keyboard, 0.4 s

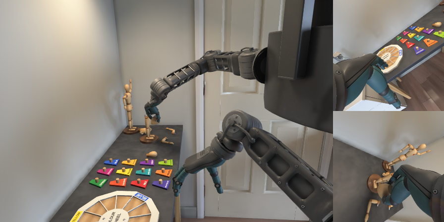R -81 368 1096, 21 95 22, -70 -1 71, 21, tips 15 23 124, 16 72 125, 6 44 63, -10 43 56. L 71 388 523, 0 100 3, 99 1 -16, 96, tips 15 12 123, 21 -106 124, 4 -106 125, -13 -107 122. Camera 524, -1 28 96, 100 5 0

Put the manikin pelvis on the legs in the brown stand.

R> a17 r30 w33 q17 x15
